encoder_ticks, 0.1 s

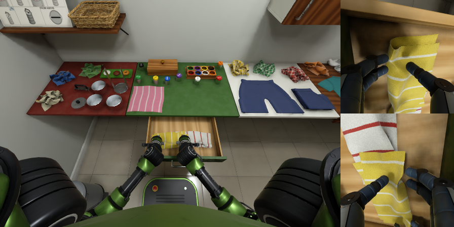R joints -39 -24 118 -39 -55 -128, 379 -81 743, 23 0 -97, -97 3 -23, 29, tips 0 -24 145, 12 22 147, -12 22 147. L joints -38 -24 116 -38 -53 -129, 379 79 733, 23 0 -97, 97 0 23, 30, tips 0 24 145, 12 -23 147, -12 -23 147. Torso joints 573. Base. Head 0 57. Camera 101 0 1565, 54 0 -84, 0 -100 0
1609,1780,3389,1606,1417,590,29,0,-24,145,12,22,147,-12,22,147,1612,1780,3370,1612,1441,578,30,0,24,145,12,-23,147,-12,-23,147,573,0,0,2048,2049,2701

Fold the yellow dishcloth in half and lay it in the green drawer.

1611,1781,3395,1616,1409,579,29,0,-24,146,12,22,146,-12,23,147,1611,1779,3376,1613,1436,575,30,0,24,145,12,-23,147,-12,-23,147,573,0,0,2048,2049,2702
